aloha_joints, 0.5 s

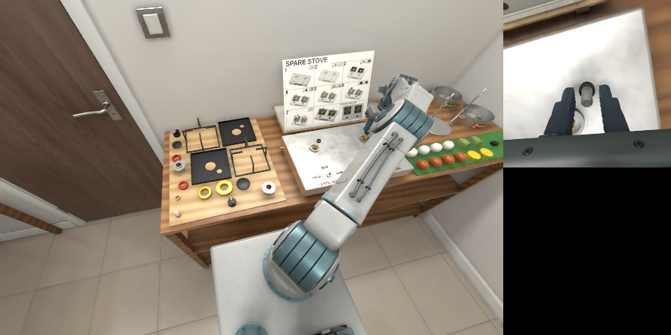R joints 58 66 20 45 -16 67 -34, 519 -553 101, 9 -2 -100, -19 -98 0, 26. Torso joints 546. Base. Head -14 54. Camera -6 133 728, 57 -14 -81, -24 -97 0
[1.020, 1.146, 0.342, 0.789, -0.274, 1.164, -0.590, 0.23, 0.546, 0.000, 0.000, 0.000, -0.237, 0.948]

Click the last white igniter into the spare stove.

[1.030, 0.945, 0.349, 1.028, -0.252, 1.132, -0.544, 0.23, 0.546, 0.000, 0.000, 0.000, -0.237, 0.948]
